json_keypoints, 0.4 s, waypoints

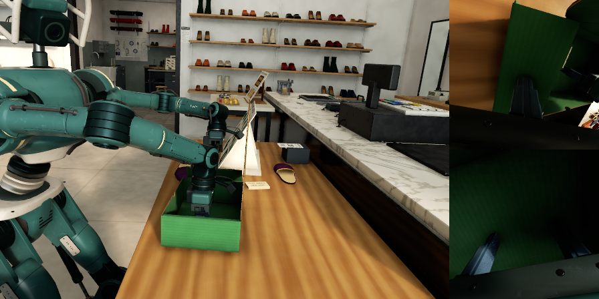R 503 -29 15, 1 0 -100, 5 -100 0, 80. L 489 218 105, 6 -48 -88, 10 -87 48, 0. Base. Camera 675 -894 484, -13 96 -26, 99 15 5
{"right": {"points": [501.9, -28.6, 134.8, 500.3, 21.2, 14.8, 505.1, -78.4, 14.9]}, "left": {"points": [480.9, 275.8, 210.4, 489.6, 209.6, 110.2, 487.6, 227.0, 100.5]}, "base": [0.0, 0.0, 0.000]}

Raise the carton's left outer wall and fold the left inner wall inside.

{"right": {"points": [501.7, -28.8, 122.9, 500.0, 21.0, 2.8, 504.8, -79.1, 3.1]}, "left": {"points": [490.6, 221.0, 225.5, 494.5, 157.3, 123.4, 493.5, 175.2, 114.2]}, "base": [0.0, 0.1, 0.001]}
